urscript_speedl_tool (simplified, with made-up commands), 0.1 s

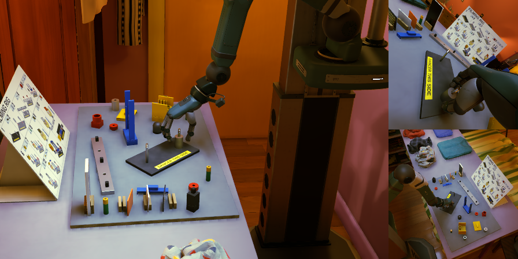R -18 831 1541, -2 100 -4, -98 -3 -19, 40, tips 15 19 124, 21 74 125, 4 74 125. Base. Camera 885, 2 46 89, 100 -4 0

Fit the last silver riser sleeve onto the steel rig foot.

speedl(in_tool([0.000, 0.000, -0.010, 0.00, 0.00, 0.00]), a=5)
rq_move(149)
set_thumb([0.000, 0.000, 0.000])
set_index([0.000, 0.000, 0.000])
set_middle([0.000, 0.000, 0.000])
set_base([0.000, 0.000, 0.00])
